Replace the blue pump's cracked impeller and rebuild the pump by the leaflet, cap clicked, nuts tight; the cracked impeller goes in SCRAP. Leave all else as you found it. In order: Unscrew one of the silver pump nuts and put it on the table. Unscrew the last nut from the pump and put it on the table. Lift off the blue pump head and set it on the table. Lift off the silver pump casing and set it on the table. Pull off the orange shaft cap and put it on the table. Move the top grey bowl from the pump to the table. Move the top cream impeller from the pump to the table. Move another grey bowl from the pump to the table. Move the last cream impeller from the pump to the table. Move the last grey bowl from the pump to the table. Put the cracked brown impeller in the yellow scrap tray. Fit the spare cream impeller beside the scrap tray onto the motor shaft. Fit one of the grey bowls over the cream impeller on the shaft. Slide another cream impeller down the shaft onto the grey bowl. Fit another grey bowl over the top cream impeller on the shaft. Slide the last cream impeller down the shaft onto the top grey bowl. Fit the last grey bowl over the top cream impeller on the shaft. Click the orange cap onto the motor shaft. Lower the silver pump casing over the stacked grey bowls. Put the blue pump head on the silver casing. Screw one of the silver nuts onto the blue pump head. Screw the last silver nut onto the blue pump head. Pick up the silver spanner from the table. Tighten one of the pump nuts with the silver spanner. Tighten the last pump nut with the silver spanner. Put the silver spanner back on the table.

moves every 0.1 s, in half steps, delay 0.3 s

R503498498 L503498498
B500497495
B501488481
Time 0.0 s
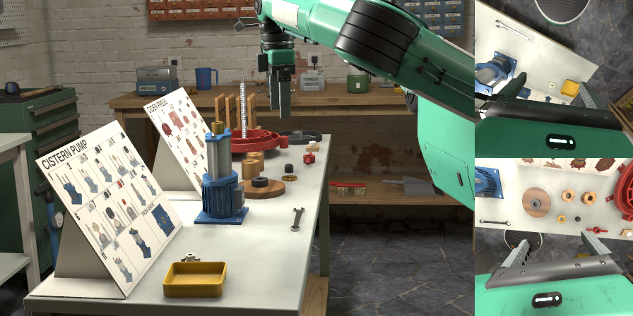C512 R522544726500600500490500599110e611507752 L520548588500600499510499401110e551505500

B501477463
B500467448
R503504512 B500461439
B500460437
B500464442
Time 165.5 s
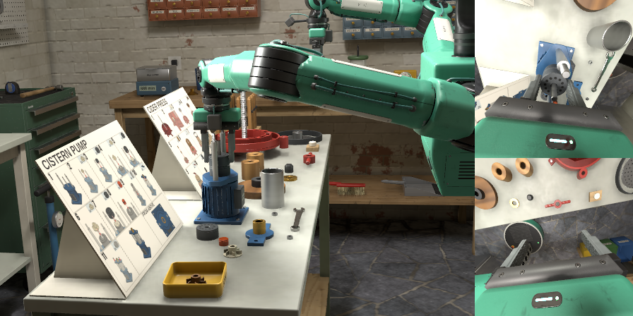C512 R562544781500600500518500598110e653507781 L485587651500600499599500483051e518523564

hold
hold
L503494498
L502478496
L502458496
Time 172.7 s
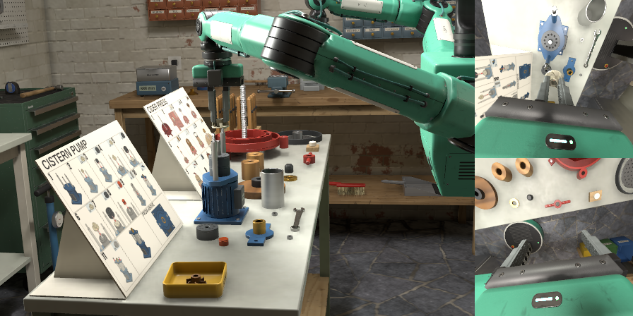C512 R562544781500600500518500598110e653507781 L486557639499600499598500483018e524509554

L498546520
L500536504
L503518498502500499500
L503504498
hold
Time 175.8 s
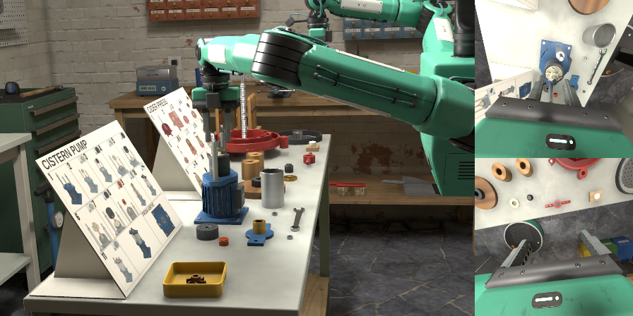C512 R562544781500600500518500598110e653507781 L484569650499600498599501484049e521514563

L481568413500466500500
L486586429500470500500
L489594441500474500500
L491600449500478500500
L493604455500482500500e495544473
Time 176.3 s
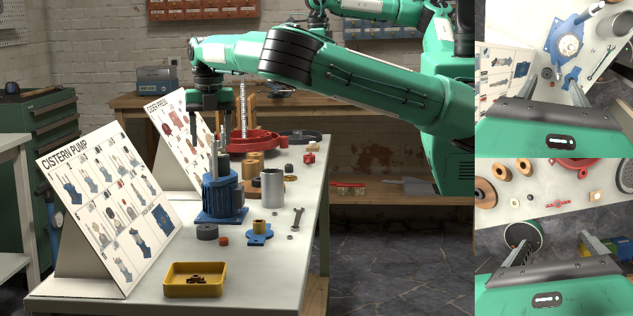C512 R562544781500600500518500598110e653507781 L480577630499600499599501513066e523518545

L493600462500486500500e496540479
L493588467500488500500
L496570474500490500500
L499544484501494502500
L501520490
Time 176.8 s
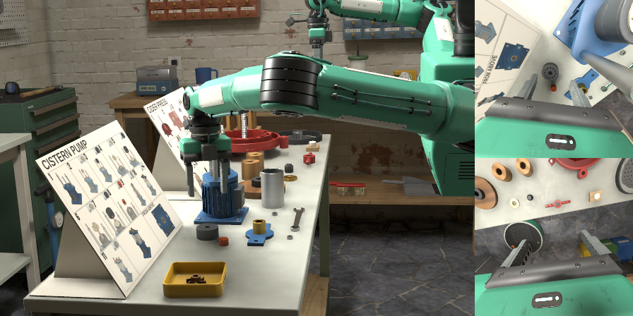C512 R562544781500600500518500598110e653507781 L478603618500600499595501530066e522529538

hold
hold
hold
L499512498
L502524499
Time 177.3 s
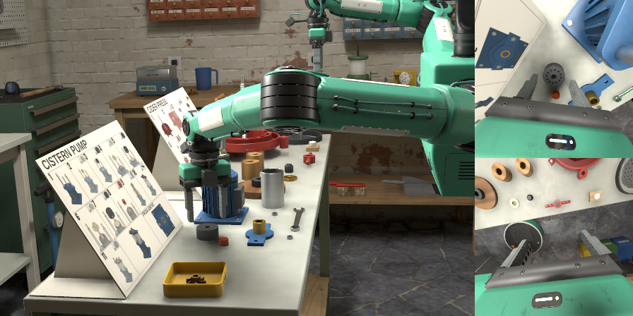C512 R562544781500600500518500598110e654507781 L478612615499600499594501533066e522532536

L502534499
L501534497
L501528497
L502518499502498499500
L502508499
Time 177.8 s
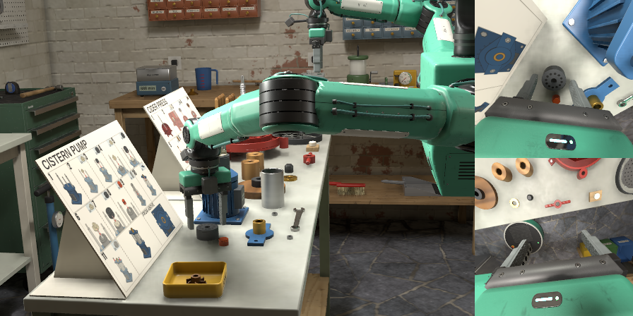C512 R562544781500600500518500598110e653507781 L477618615499600499594501533066e521536537

L503502498500500500500
hold
L501498497500500500460
L501500497500500500460
L502500499500500500460
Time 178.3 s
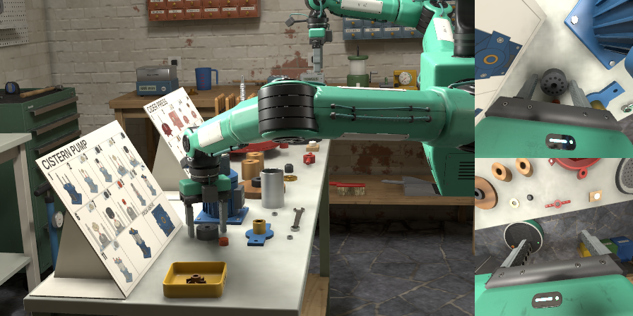C512 R562544781500600500518500598110e653507781 L478621615500600499594501534066e521537537

L503498498500500500460
L502498499500500500490
L501498497500500500490
L501498497500500500490
hold
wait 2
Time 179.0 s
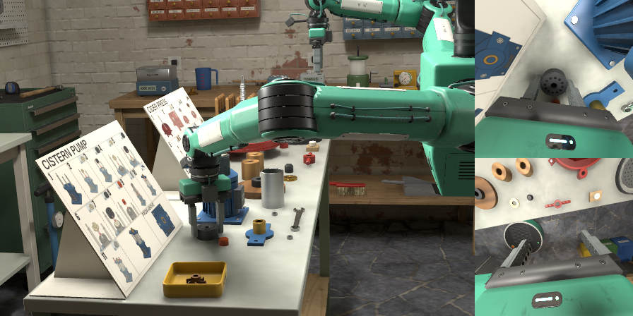C512 R562544781500600500518500598110e653507781 L477621615500600499594500534051e520537537

hold
L502480499
L503460501
L505432504501502502500e504468502
L505412508500506500500e508454502
L506396513500508500500
L506392517500508500500
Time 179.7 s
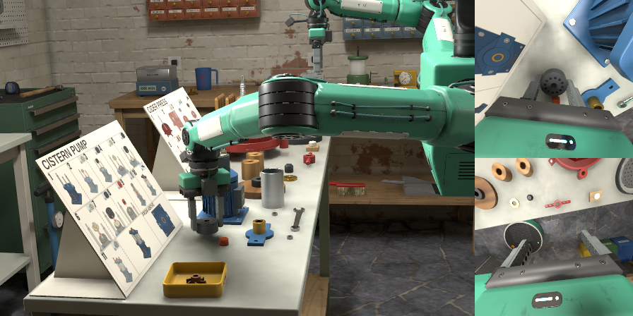C512 R562544781500600500518500598110e654507781 L478613616500600499594501534051e521534537

L506390520500508500500
L507390519499508498500
L507388519500510500500
L507390519500510500500e510452524
L510394527500514500500e508452535
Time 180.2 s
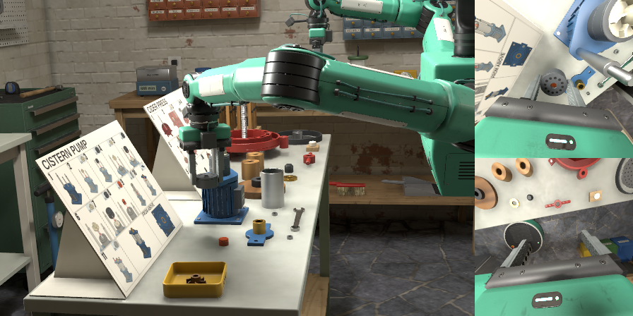C512 R562544781500600500518500598110e653507781 L479585621500600499596501527051e523521539

L511402540500518500500e505460546
L516430563500526500500e497474563
L520460582500534500500e493488575
L521484591500538500500e490498582
L521498586502536499500e491504579
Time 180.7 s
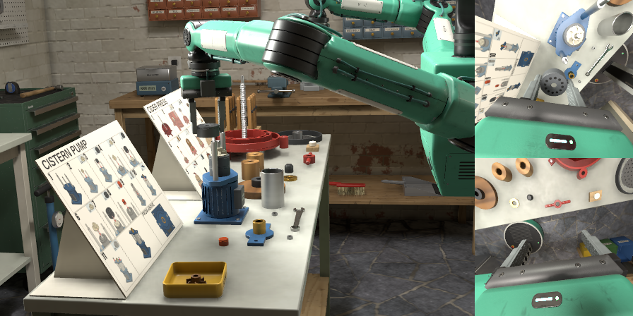C512 R562544781500600500518500598110e653507781 L481560631499600499599501512051e525510549

L517524565502528499500
L512548538501518502500
L505552516
L504540502
L503520498502500499500
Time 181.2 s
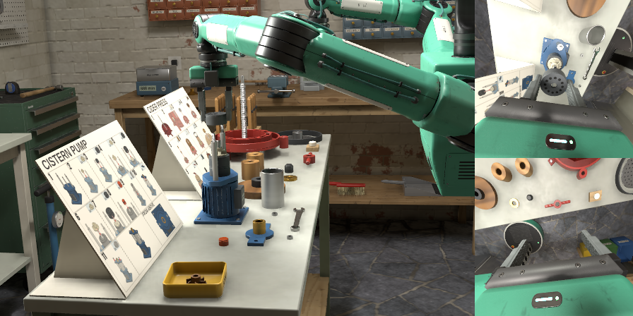C512 R562544781500600500518500598110e653507781 L485563651500600499599500484051e522512565

L502506496
hold
hold
L501512497
L501524497
L502530496498500501500
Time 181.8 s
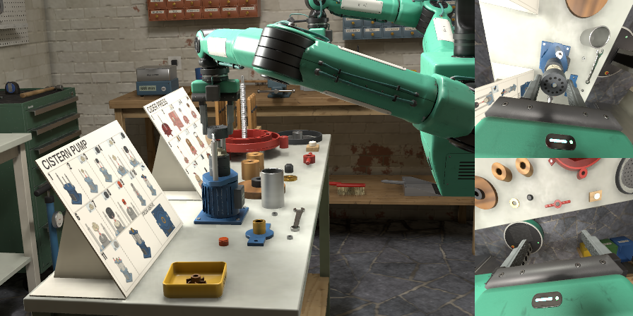C512 R562544781500600500518500598110e654507781 L485569651500600500599500483051e521515565

L502526496
L503520498
L502516499
L501514497
L501514497
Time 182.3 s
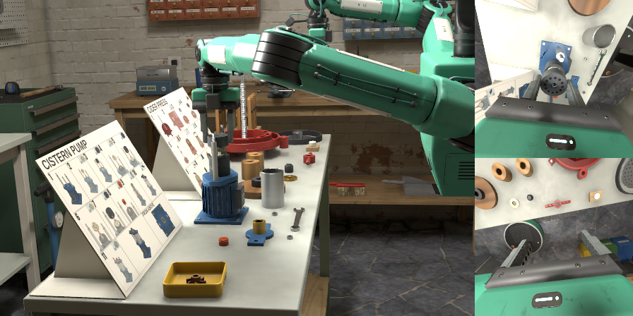C512 R562544781500600500518500598110e653507781 L485575651499600499599500483051e520518565

L501518497
L501514497
hold
L501502497
hold
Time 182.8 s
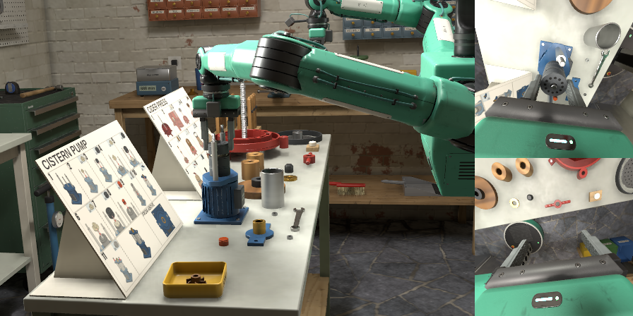C512 R562544781500600500518500598110e653507781 L485580651500600499599500483051e519520564

hold
L501500497500500500515
hold
hold
hold
L503486498
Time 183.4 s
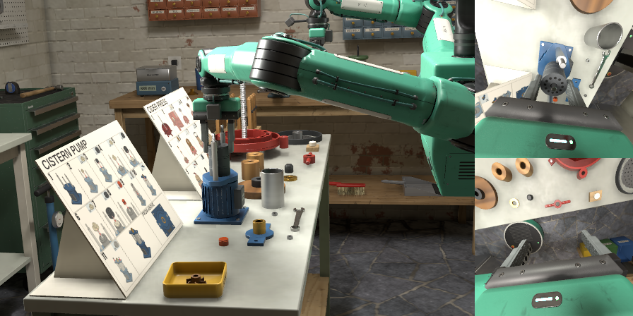C512 R562544781500600500518500598110e653507781 L485580651500600499599500483065e519520564

L503470498
L502446496
L501424494500500500497
L503418475
L504434439500500500473e516468450
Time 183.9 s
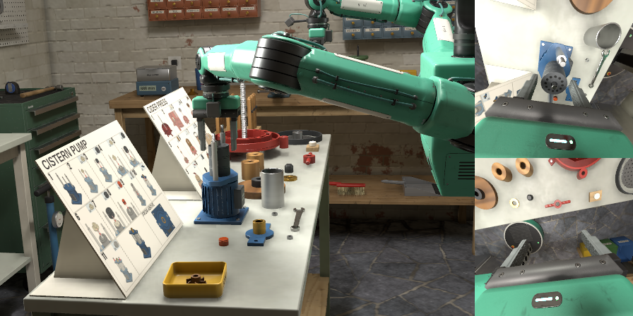C512 R562544781500600500518500598110e653507781 L485577651500600499599500483066e520518564

L504460408501500502473
L505490391
L505526395
L504554408
L502574421499500498500
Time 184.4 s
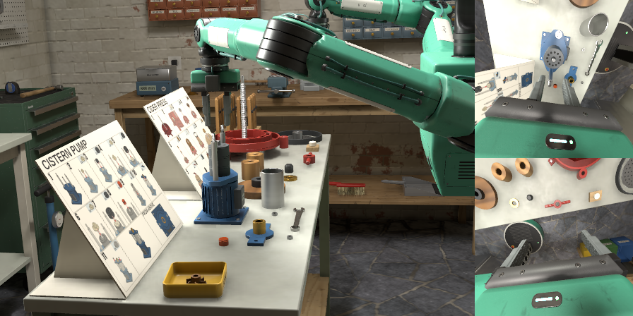C512 R562544781500600500518500598110e653507781 L485562638499600499599501483036e524511549

L503582425e509536435
L504584427
L506586430
L503592441
L502598454
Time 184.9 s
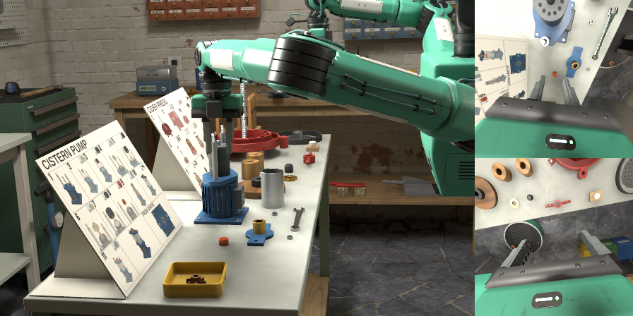C512 R562544781500600500518500598110e653507781 L486578615499600499599500483036e527520529

L501598468
L501594478e496538490
L502576485
L503554489
L502532492
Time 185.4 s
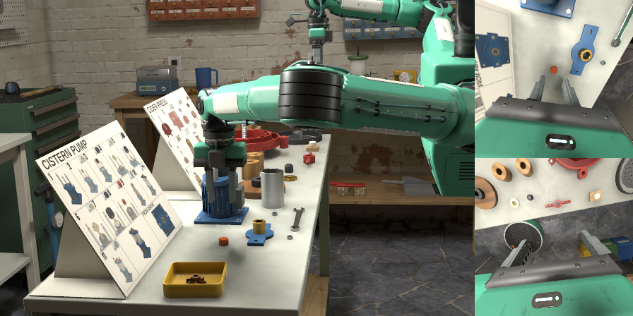C512 R562544781500600500518500598110e653507781 L487603603500600499598500483036e528532521

hold
hold
hold
L502498499
L502500499
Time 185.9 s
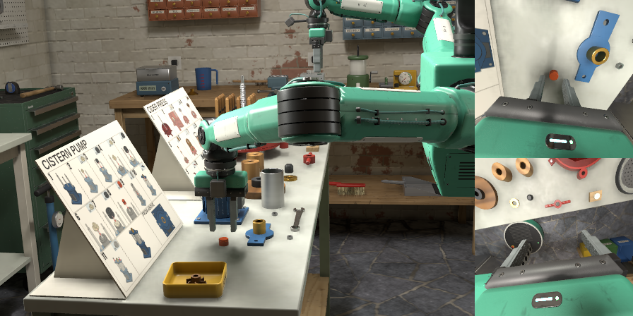C512 R562544781500600500518500598110e653507781 L487614601500600499598500483036e528536520

L502510499
L502522499
L502530499
L502530499
L502524499
L501518497
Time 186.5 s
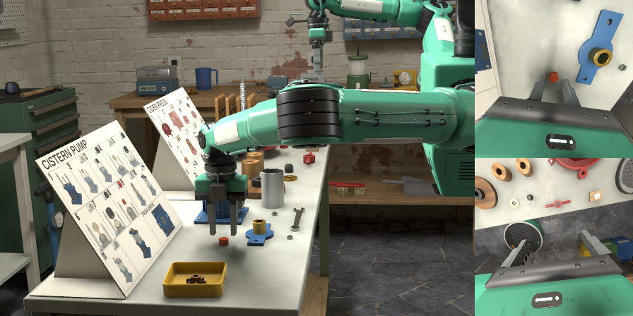C512 R562544781500600500518500598110e653507781 L487618602500600499598500483036e527538521

hold
hold
L502498499
L502498499500500500464
hold
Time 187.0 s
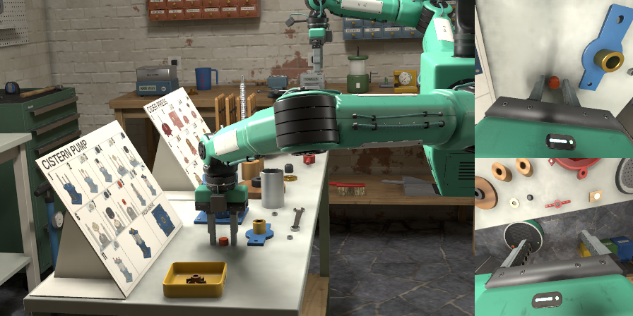C512 R562544781500600500518500598110e653507781 L487622602500600499598500483036e527540521

hold
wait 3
L503480498
L502458499
L501432502e504468500
L501412506e506460501
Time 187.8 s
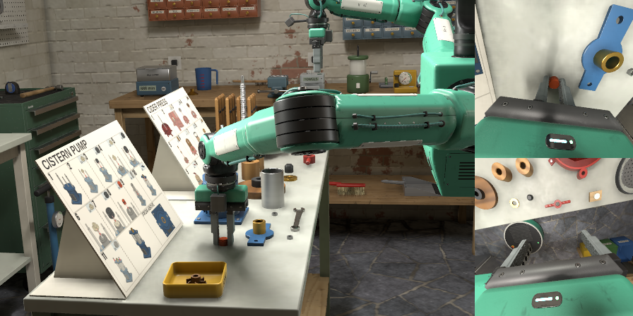C512 R562544781500600500518500598110e653507781 L487622602500600499598500483021e527539521

L503394512e506452506
L502390518e504450514
L500390531
L502396541
L501404554
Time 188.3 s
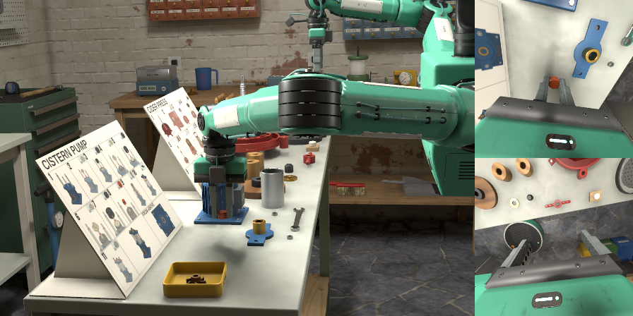C512 R562544781500600500518500598110e653507781 L487601604500600499598500483021e529528522

L500408564
L500410568
L501412570e492456571
L500424575e492460578
L500440583e492470585
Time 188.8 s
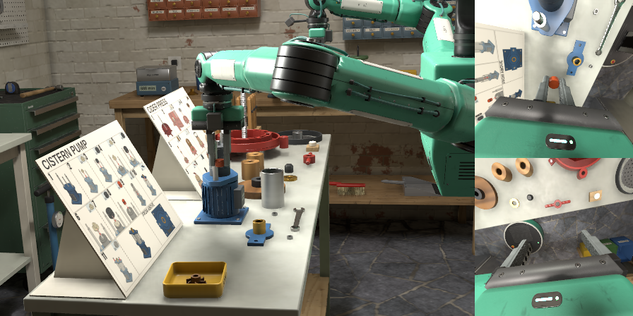C512 R562544781500600500518500598110e653507781 L486575617500600499599500483021e526517535

L500464594e488484595
L500488602e489496599
L499516585e488510583
L498538558e488522557
L500544526503500501500e491522527
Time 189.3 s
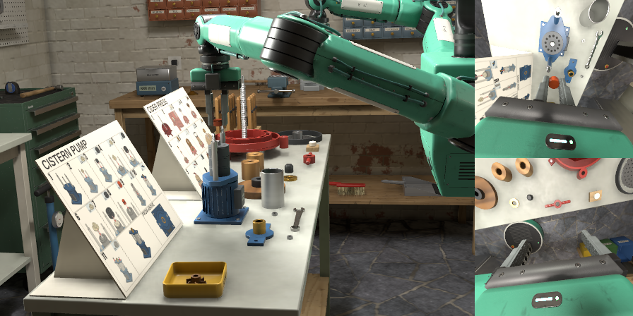C512 R562544781500600500518500598110e653507781 L486560640500600499599500483021e523510558

L501538506
L502520496
hold
hold
hold
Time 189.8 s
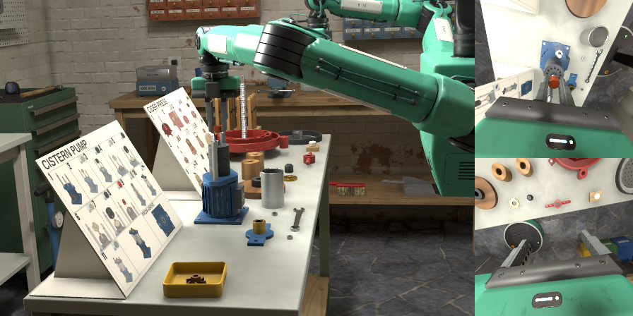C512 R562544781500600500518500598110e653507780 L485569651500600499599500483021e521514565

L502508499
L501518497
L502520496
L501514497
L501512497
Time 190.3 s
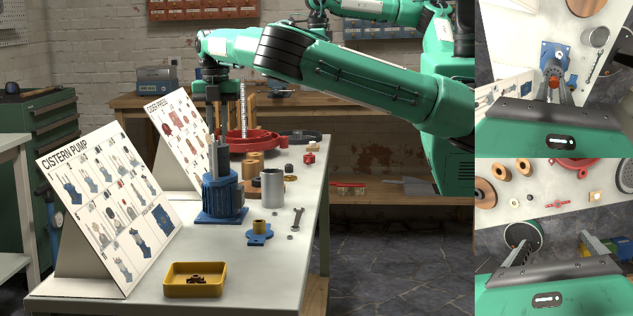C512 R562544781500600500518500598110e653507781 L485570652500600499599500483021e521515565

L502512496
L501516497
L501514497
L502512499
L502518499
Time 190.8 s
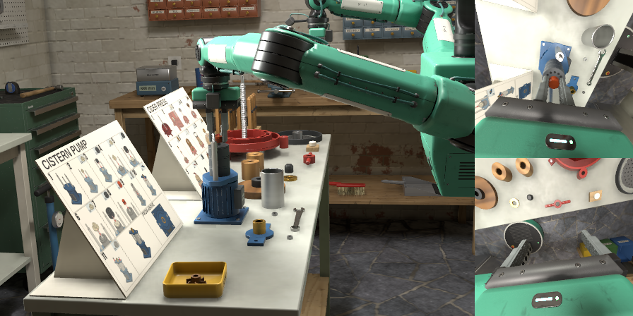C512 R562544781500600500518500598110e653507781 L485575651500600499599500483021e520517564

hold
hold
L502508499
L502500499
L502496499
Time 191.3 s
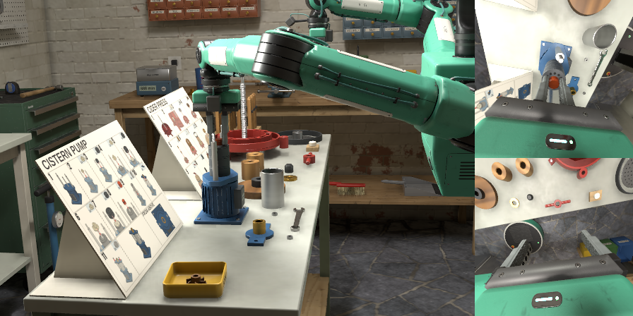C512 R562544781500600500518500598110e653507781 L485575651499600499599501483021e520517565

L502492499
hold
hold
L502494499
L502496499500500500515
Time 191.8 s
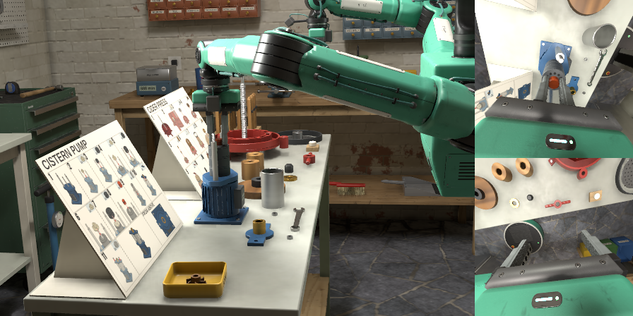C512 R562544781500600500518500598110e653507780 L485575651500600499599500483021e520517565

hold
hold
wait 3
L502496496
L502482496
L503464498500500500519
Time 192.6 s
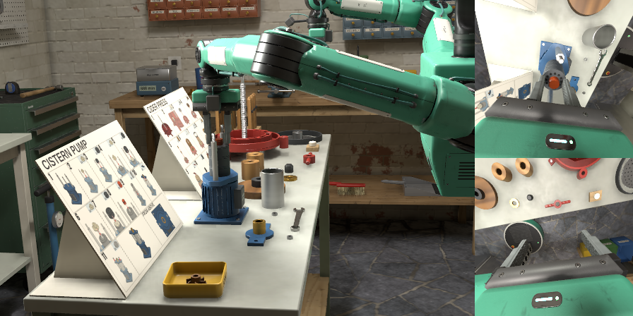C512 R562544781500600500518500598110e653507781 L485575651500600499599500483036e520517565

L509442504
L522432510501500502528
L551446525
L577470539500502500500
L585500546e509482532
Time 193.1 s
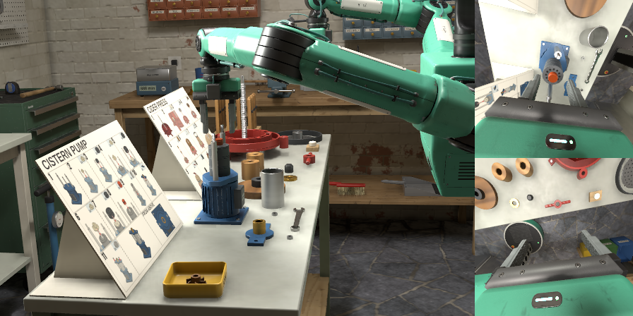C512 R562544781500600500518500598110e653507781 L487565653499600499599500483076e522513566

L584522547
L571550538
L559574529
L547588522
L541590519
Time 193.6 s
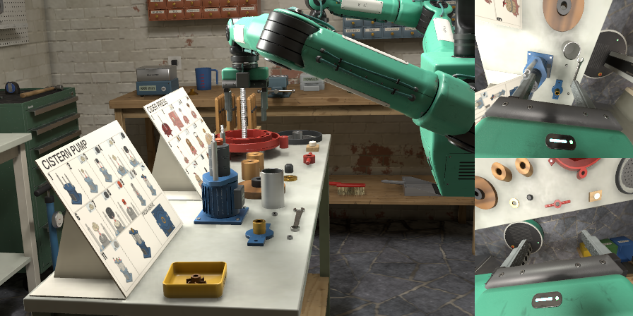C512 R562544781500600500518500598110e653507781 L506566664499600499598501482076e523509573

L535582518
L531572516
L526552512
L519536507
L508516502
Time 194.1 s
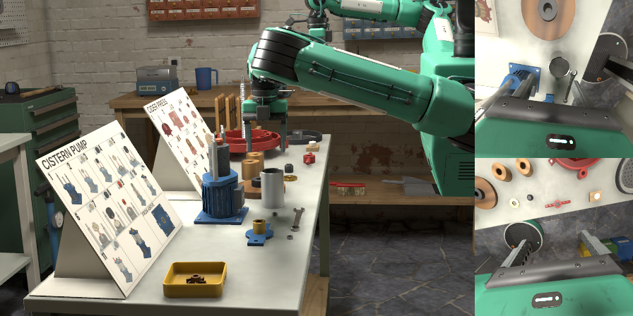C512 R562544781500600500518500598110e653507781 L516589670500600499598500482076e520518578

hold
hold
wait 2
L502510496
L501526494e498510504
L501544497e495518508
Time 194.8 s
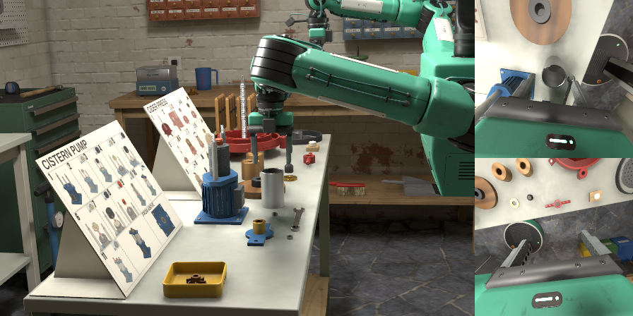C512 R562544781500600500518500598110e653507781 L518594672500600499598500482076e520521580

L501552497
L502550499
L502542499
L502530499
L502520496
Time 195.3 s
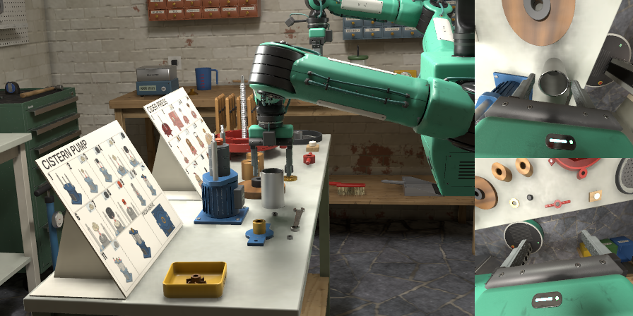C512 R562544781500600500518500598110e653507781 L518605671500600499598500482076e518525581

hold
hold
L502498499
L502498499500500500460
L502498499500500500460
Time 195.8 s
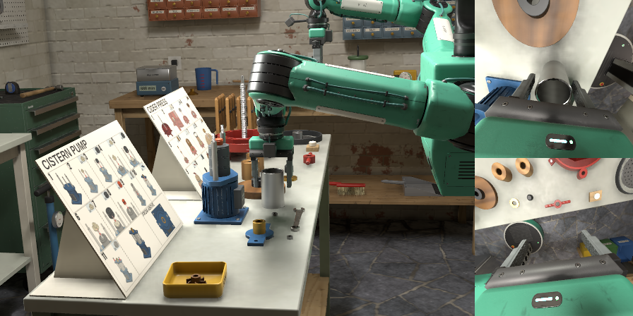C512 R562544781500600500518500598110e653507781 L518610671500600499598500482076e518528582

L501498497501500502460
L501498497501500502490
L501500497500500500490
L501500497500500500490
hold
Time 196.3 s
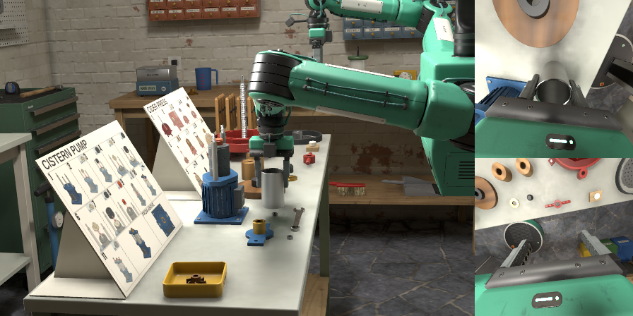C512 R562544781500600500518500598110e653507781 L518610671499600499598501482060e518528582

hold
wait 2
L501480497
L500456496
L493426493
L484404486
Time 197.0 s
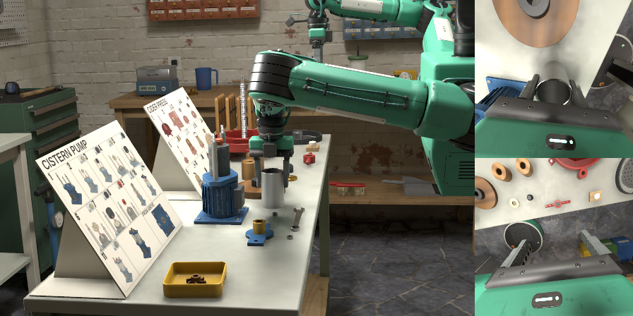C512 R562544781500600500518500598110e653507781 L518609671500600499598500482060e518528582

L474392481
L467388478e513452475
L464388476e514454477
L462390474e515458479
L464390476e515462483
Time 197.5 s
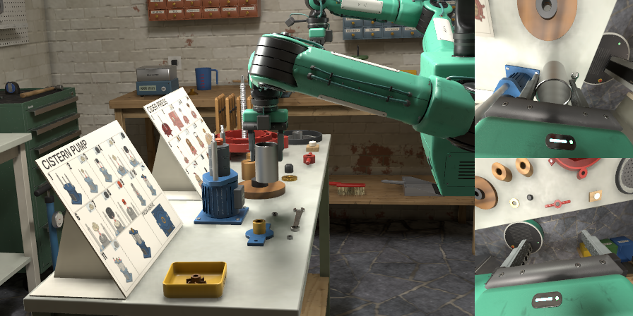C512 R562544781500600500518500598110e653507781 L513586668500600499598500482060e520517576

L464392476e516464488
L457392473e515466490
L449400468e514472492
L434426459e506486491
L422460450e500500488
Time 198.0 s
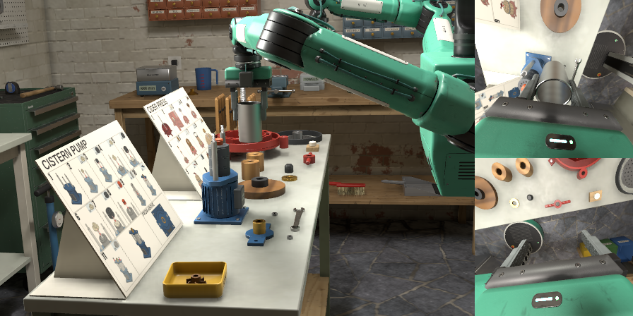C512 R562544781500600500518500598110e653507781 L502558662499600499598500482060e525506571

L432506455500498500500e492518486
L453540470e486528490
L480550487e487528494
L497538495e492520498
L503520498e496512500
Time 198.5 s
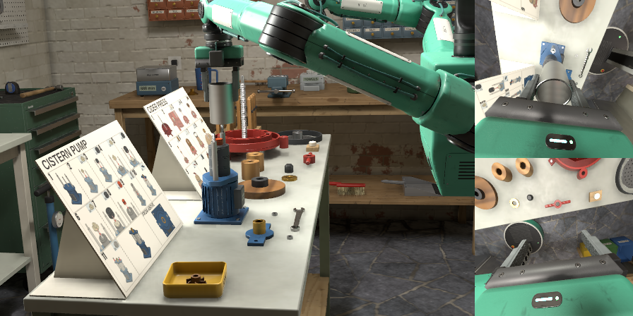C512 R562544781500600500518500598110e653507781 L486552652500600499599500483060e524507567

Le498506504
hold
hold
hold
hold
L503508498
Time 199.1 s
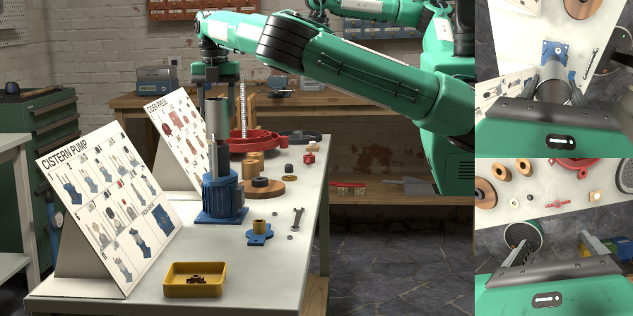C512 R562544781500600500518500598110e654507781 L485558651499600499599500483060e523510566

L503520498
L502522496
L501516497
L501512497
L503512498
L503518498
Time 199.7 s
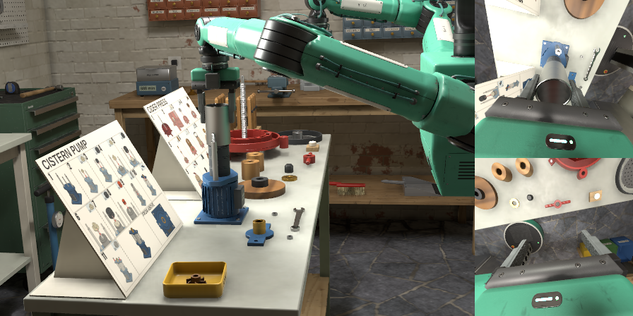C512 R562544781500600500518500598110e654507781 L485563651500600499599500483060e522512565

L503530498
L502540496
L501546497
L501546497
L503544498e495516503
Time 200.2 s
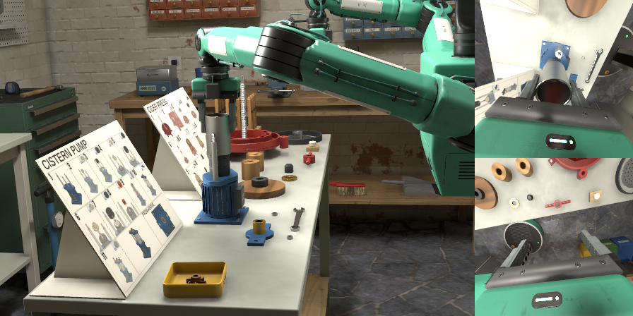C512 R562544781500600500518500598110e654507781 L485571651499600499598500483060e521516565

L502532496
L501518497
L502508496
hold
hold
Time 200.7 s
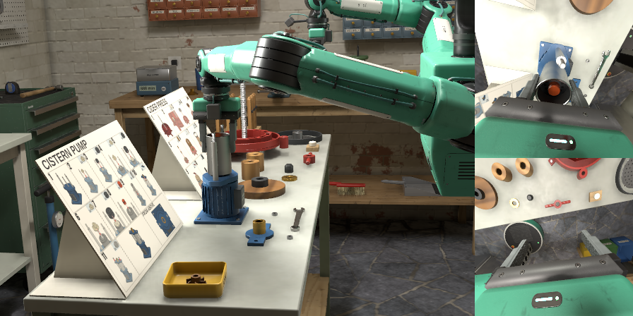C512 R562544781500600500518500598110e654507781 L485581651500600499598500483060e519520564

L502500499500500500516
hold
hold
hold
L502488496
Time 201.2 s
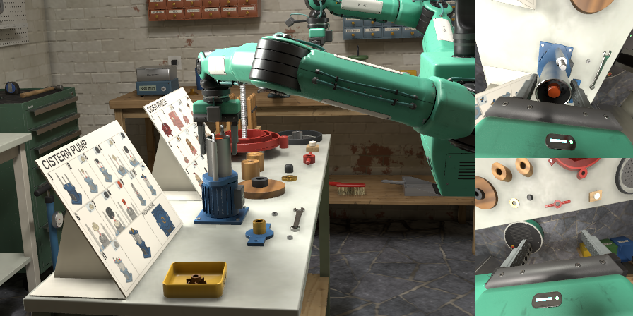C512 R562544781500600500518500598110e654507781 L485582651500600499598500483076e519520565

L502472496
L502450496
L502430496
L509420485500500500473
L523422465
L535442438500500500481
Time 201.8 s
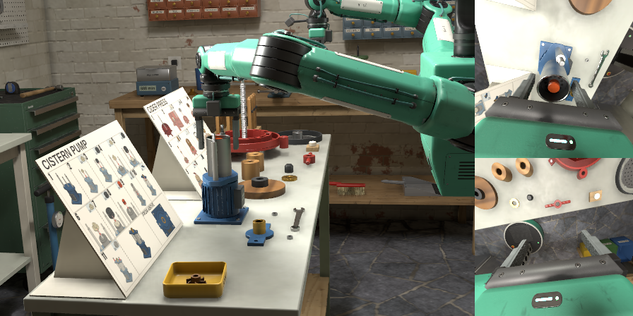C512 R562544781500600500518500598110e653507781 L485575651499600499598500483076e521516564

L546470419
L551504412e516494409
L550530417
L542558431
L531580448
